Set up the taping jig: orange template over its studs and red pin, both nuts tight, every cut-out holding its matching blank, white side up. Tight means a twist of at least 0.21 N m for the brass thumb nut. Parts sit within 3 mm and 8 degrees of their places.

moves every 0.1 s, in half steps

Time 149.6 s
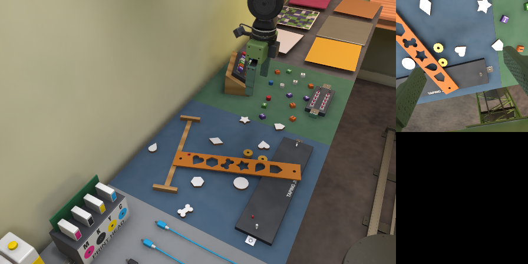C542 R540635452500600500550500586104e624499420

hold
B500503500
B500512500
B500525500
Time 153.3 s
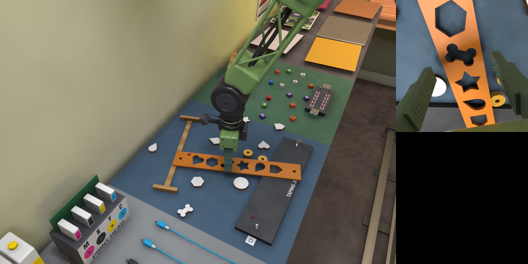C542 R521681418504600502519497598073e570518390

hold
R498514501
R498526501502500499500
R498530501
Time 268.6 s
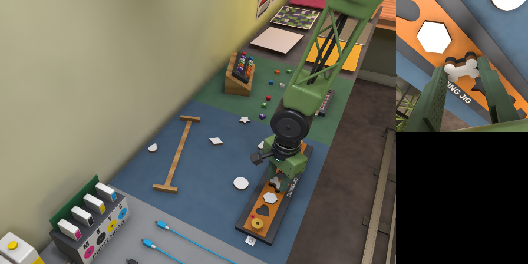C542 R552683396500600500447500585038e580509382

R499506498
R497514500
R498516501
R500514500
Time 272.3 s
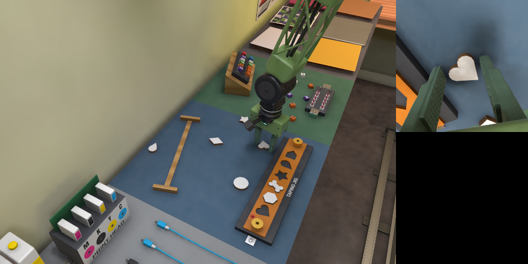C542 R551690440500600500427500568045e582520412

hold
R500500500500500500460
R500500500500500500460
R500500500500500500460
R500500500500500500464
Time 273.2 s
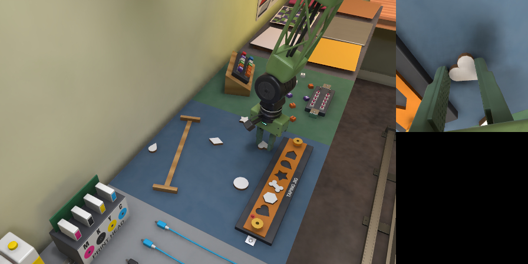C542 R551690440500600500427500568032e582520412

R500482500500512500500
R500464497500526500500
R499458493500534500500
R497462490500536500500
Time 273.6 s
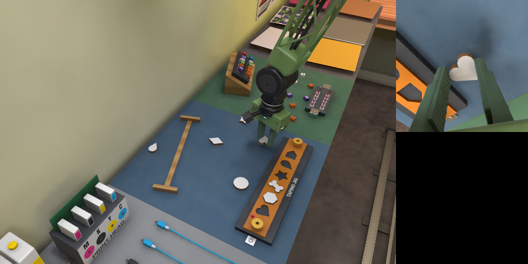C542 R550683439500600500442500581032e586516408

R496466483500536500500
R496470475500536500500
R493478469500536500500
R494484467500536500500
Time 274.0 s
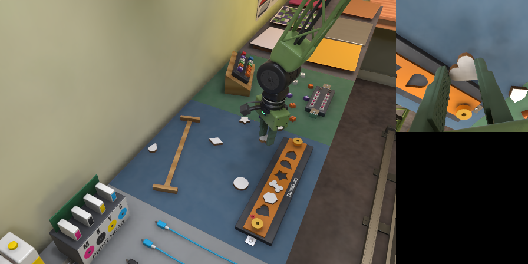C542 R550677433500600500467500594032e589511401

R492490461500536500500
R489494455500536500500
R491498451500536500500
R492500448497536500500
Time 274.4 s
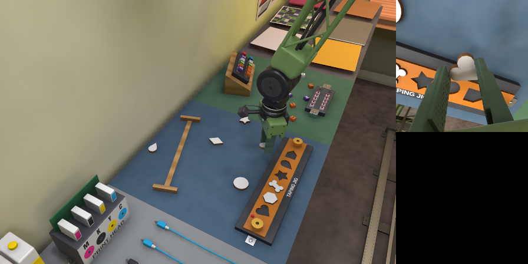C542 R548676423500600500494500600032e588509395

R490500449497536500500
R490500449500538500500
R490500449500538500500
R490500449500536500500
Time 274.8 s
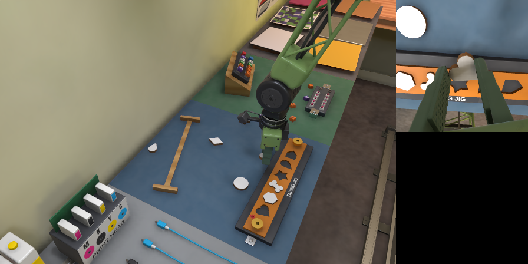C542 R546676413500600500519500598032e586508388

R490500449500536500500
R490500449500536500500
R492500448498536501500
R492500448498536501500
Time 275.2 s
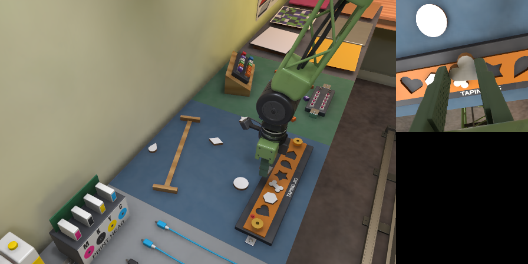C542 R543676400500600500548500588032e584507381

R490500449500536500500
R490500449500536500500
R490500449500536500500
R491500451499536498500
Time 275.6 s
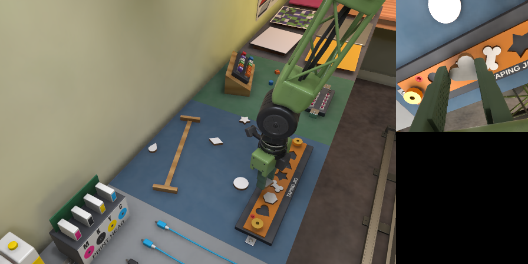C542 R541676389500600501570500571032e582506374

R491502453497536500500
R492504461498538501500
R492506468500538500500
R493508472500536500500
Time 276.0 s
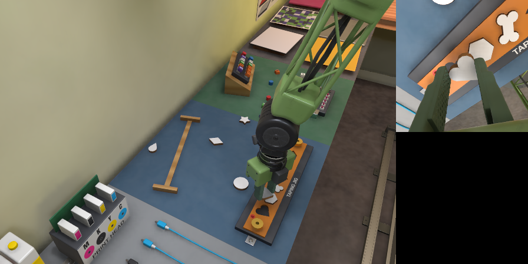C542 R539677381500600500588500548032e580506368

R495510478500536500500
R498510481500536500500
R499512486500536500500
R500514490500536500500
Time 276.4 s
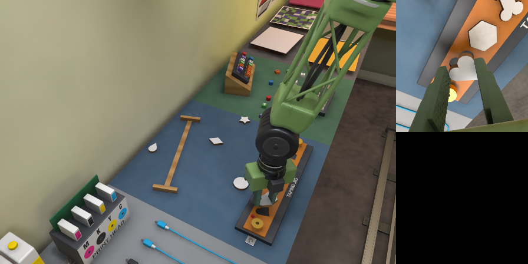C542 R539680377500600500598500522032e577507366

R499514493500536500500
R498514494500536500500
R499514496500534500500
R499514498500528500500
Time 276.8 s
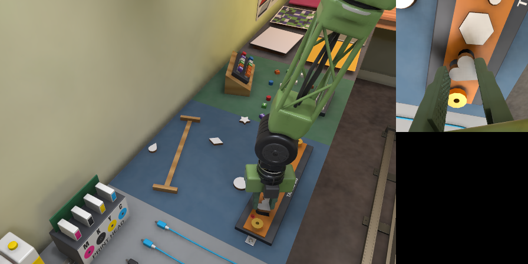C542 R539683376500600500600500496032e573509366

R500508500500516500500
hold
hold
hold
R499506498
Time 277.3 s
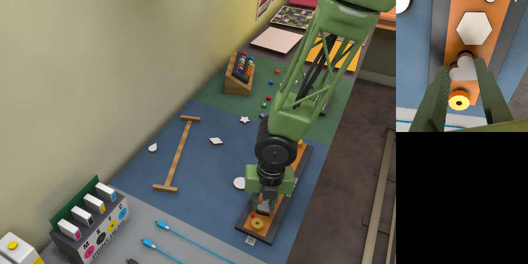C542 R539684376500600500600500491032e572510367

R499514498
R500516500500498500500
R500514500
R500508500
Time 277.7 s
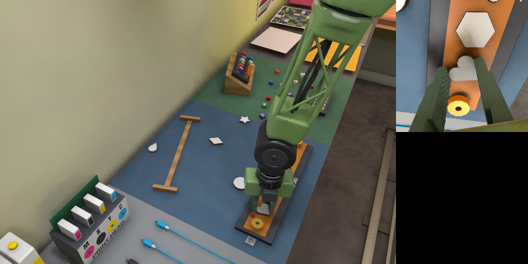C542 R539687376500600500600500492032e569512367

hold
hold
R500502500500500500510
R500500500500500500506
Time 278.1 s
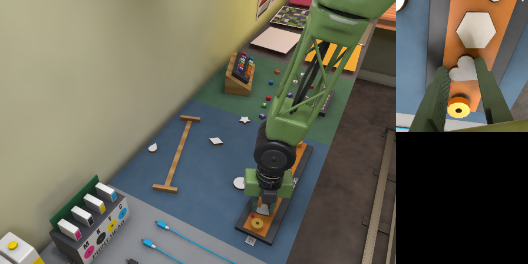C542 R539687376500600500600500492034e569512367

hold
hold
hold
hold
hold
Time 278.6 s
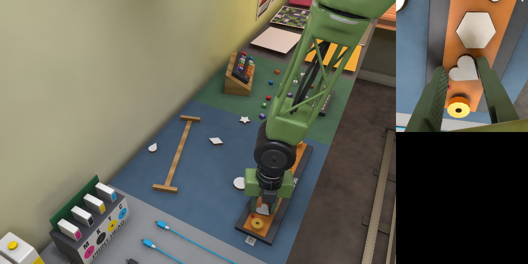C542 R539687376500600500600500492038e569512367

R495480504501492502511
R487460510501484504500
R469454525502474506500
R444464545502468506500
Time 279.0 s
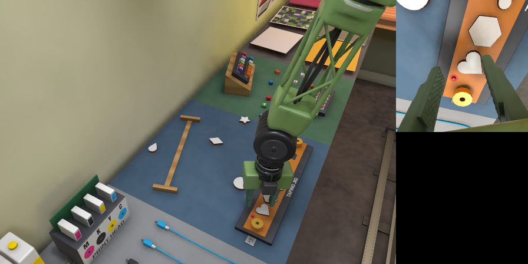C542 R535680379497600501600503504049e575508367

R428480560504466505500
R421492568505466506500
R414500569505466506500
R415500570505468506500
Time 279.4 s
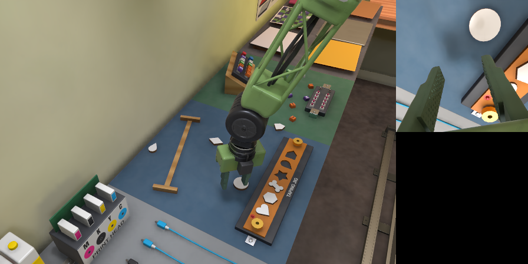C542 R521677391494600502596506527049e572511373

R415500570505468506500
R415500570505468506500
R415500570508468507500
R415500570508468507500
